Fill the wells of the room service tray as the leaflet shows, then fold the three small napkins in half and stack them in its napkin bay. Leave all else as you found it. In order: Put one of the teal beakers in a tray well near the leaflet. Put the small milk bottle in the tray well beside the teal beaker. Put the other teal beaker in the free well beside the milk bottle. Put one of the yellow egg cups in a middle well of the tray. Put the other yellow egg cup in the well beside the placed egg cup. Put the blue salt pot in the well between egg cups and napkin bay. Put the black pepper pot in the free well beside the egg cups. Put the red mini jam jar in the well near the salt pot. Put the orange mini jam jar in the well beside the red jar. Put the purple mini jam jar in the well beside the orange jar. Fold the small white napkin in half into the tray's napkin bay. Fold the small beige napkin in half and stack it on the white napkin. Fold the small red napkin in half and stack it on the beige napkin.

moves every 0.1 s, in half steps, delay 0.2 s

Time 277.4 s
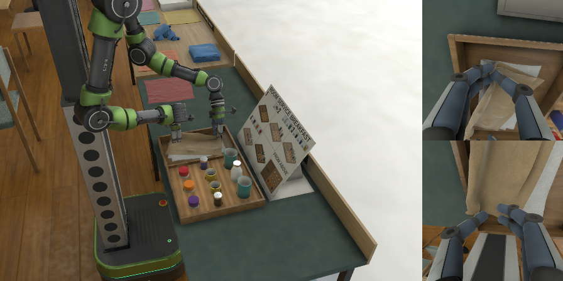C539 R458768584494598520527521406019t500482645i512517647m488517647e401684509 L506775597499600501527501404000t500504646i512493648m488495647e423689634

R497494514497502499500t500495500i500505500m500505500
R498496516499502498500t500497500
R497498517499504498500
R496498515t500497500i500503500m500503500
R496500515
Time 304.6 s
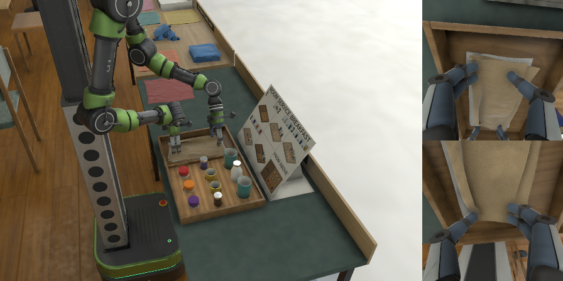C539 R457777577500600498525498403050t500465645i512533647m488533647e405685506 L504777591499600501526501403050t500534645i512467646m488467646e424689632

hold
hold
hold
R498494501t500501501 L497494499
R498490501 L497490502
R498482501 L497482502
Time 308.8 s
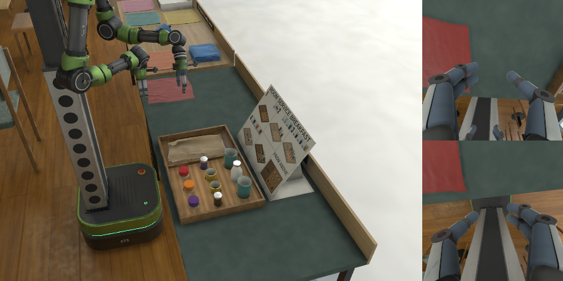C539 R412753656501600498526498403049t500466646i512533647m488533647e368684570 L460753667500600501526501404050t500534645i512467646m488467646e372691704

hold
hold
hold
hold
hold
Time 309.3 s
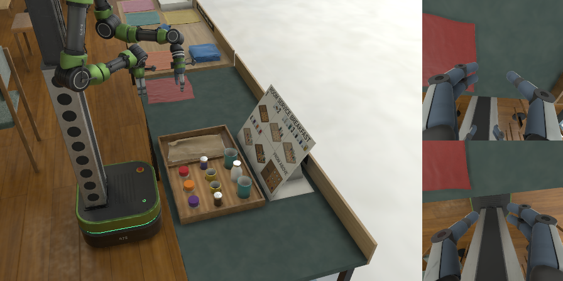C539 R412753656500600499526499403049t500466646i512533647m488533647e367684570 L460753668499600501526502404050t500534645i512467646m488467646e371691705

hold
hold
hold
hold
R499500506 L499500506
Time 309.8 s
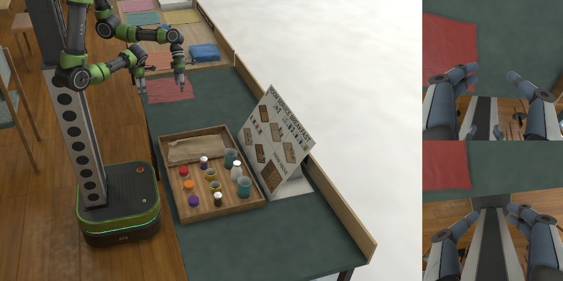C539 R411753657500600498526498403049t500466646i512533647m488533647e367684571 L459753669499600501526501404050t500534645i512467646m488467646e371691705

R499502517 L498502516
R500504533 L499504534
R502506551 L501506549
R504508564 L503508567500502500500
R507510577500502500500 L504510576
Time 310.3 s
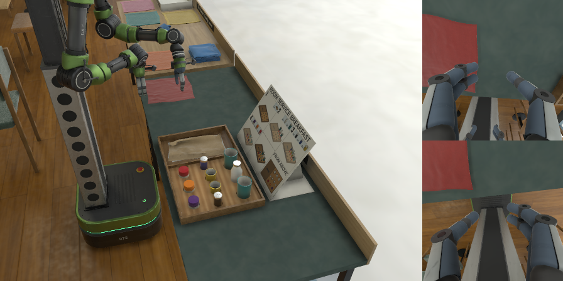C539 R412753660500600498526498403049t500466646i512533647m488533647e370685573 L459753671499600501526501404050t500534645i512467646m488467646e371691706

R506512582 L504512583
R505512585 L504512586
R505512585 L504512586502502499500
R505510585502502499500 L504510586
R505510585 L503510584
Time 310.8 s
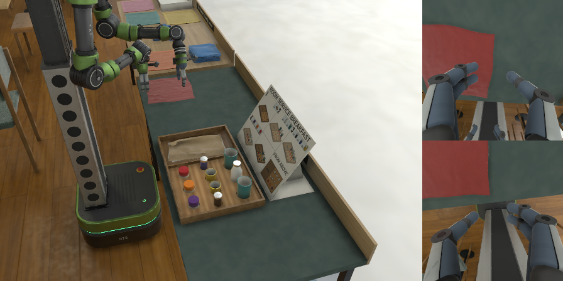C539 R413756677500600498525498403049t500466646i512533647m488533647e380689584 L461756689499600501526501403050t500534645i512467646m488467646e371691707

R505510585 L505510585500502500500
R505510585 L505512585
R507510584 L504512583
R505510573500502500500 L503510574
R504508562 L502508561502502499500
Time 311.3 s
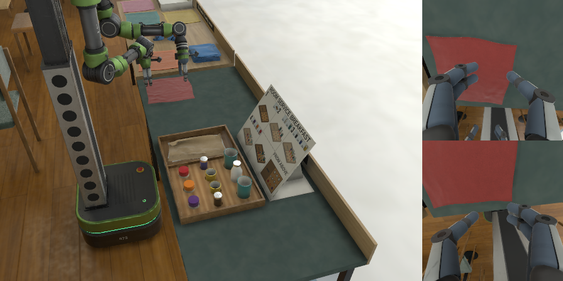C539 R415758692500600498524498403049t500466646i512533647m488533647e387691598 L462758704500600501524501403050t500534645i512467646m488467646e373690709

R502506544 L501504545
R500504529 L500502529
R500502514 L500500514
hold
hold
